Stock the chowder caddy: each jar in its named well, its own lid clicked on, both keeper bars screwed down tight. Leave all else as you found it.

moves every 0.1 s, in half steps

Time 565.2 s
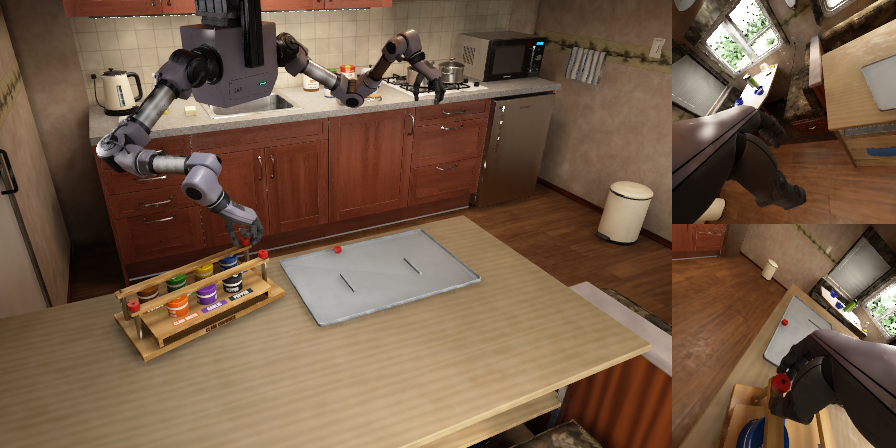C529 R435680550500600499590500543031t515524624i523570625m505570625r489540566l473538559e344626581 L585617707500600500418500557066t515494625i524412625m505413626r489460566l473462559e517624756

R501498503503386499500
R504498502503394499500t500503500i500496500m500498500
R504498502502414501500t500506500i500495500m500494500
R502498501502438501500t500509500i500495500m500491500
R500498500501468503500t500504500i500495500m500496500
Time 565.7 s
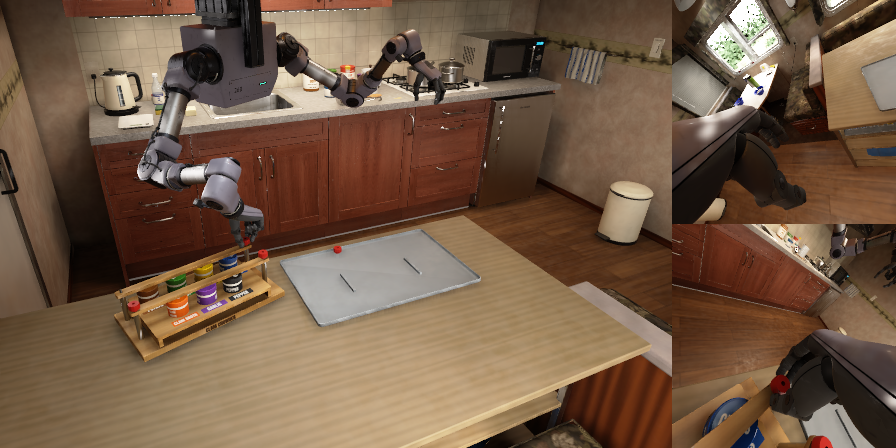C529 R436680550502600501540499592023t515528624i522566625m505565625r489540566l473538559e370639580 L585617707501600500418500557066t515494625i524412625m505413626r489460566l473462559e517624756

R498500499501502503500t500498500i499495500m500496500
R500500500499536502500t500506498i500496499m500498499
R498500499499568502500t502518494i499492497m500493497r500500498l500500498
R498500499500592500500t503530489i499487495m500488494r500500497
R498500499500606500500t504531488i499485495m500487494l500500497
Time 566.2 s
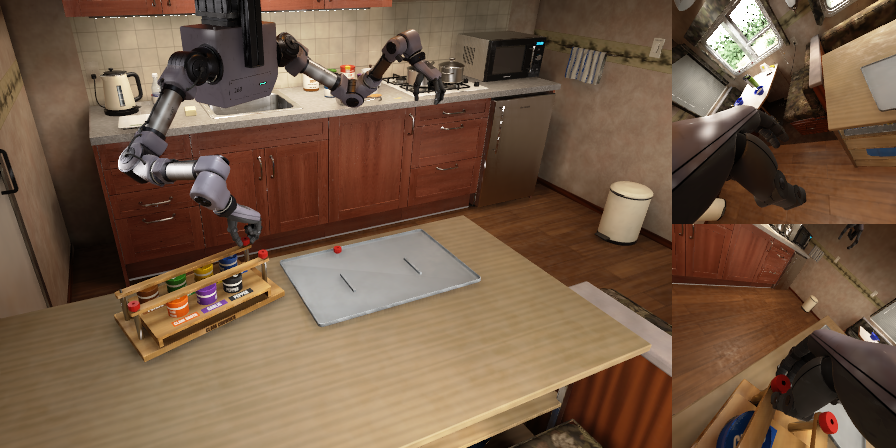C529 R435680550500600500578500563018t514530624i522564625m505563625r489540564l473538557e357634580 L585617707500600500418500557066t515494625i524412625m505413626r489460566l473462559e517624756

R498500499498614499500t504529489i499485495m500486494r500500497
R500500500498612499500r500500497l500500498
R501500503499608497500i499484494l500500498
R501500503499608497500r500500497l500500498
R502500501499608497500
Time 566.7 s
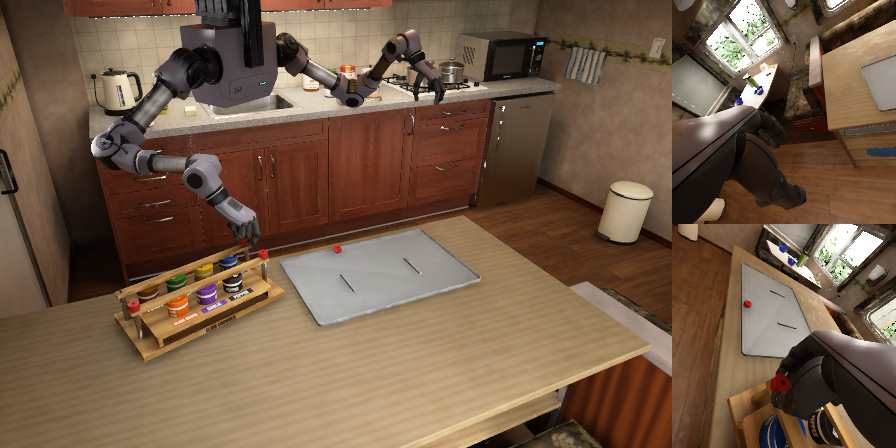C529 R435680550500600500596500472017t515531624i522564625m505562624r489540560l473538554e337626587 L585617707500600500418500557066t515494625i524412625m505413626r489460566l473462559e517624756

R502500501499612497500t504527489i499485495m500488495r500501497l500501498
R503500499496612498500
R503500499497614501500
R503500499499614502500m500490495r500501498l500501498
R503500499499612502500
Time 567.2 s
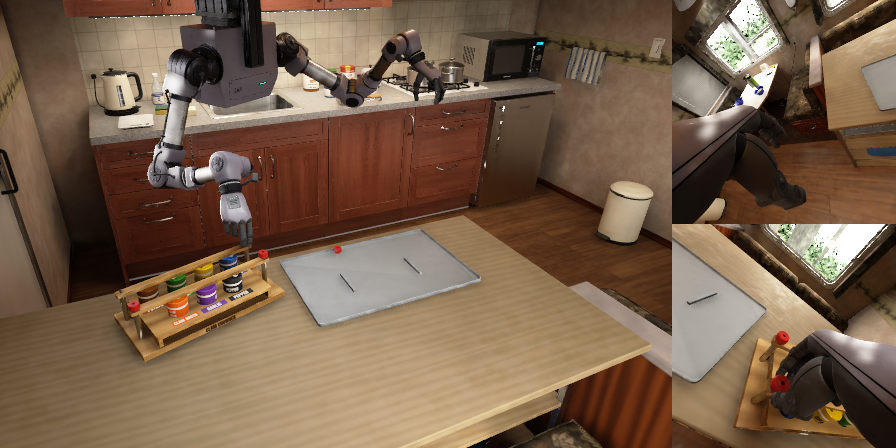C529 R435680550500600500538500408017t514530624i522563625m505561624r488541557l473539552e362658617 L585617707501600500418500557066t515494625i524412625m505413626r489460566l473462559e517624756

R503500499499612502500
R503498499499604502500t502516495i499493498m500495498
R503498499497588501500t500502500i500499500m500499500r500500501l500500501
R503498499497564501500t501500500i500501500m500501500
R503500499499536502500t501500500
